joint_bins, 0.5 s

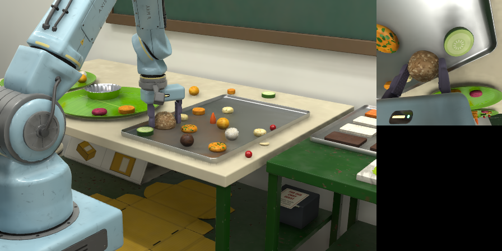R joints 3 36 23 115 -34 39 -38, 504 114 21, 0 0 -100, -90 43 0, 60. Torso joints 402. Camera -417 -755 435, 73 60 -32, 63 -77 0

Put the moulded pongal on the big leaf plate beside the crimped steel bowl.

129 126 130 127 129 132 125 194 128
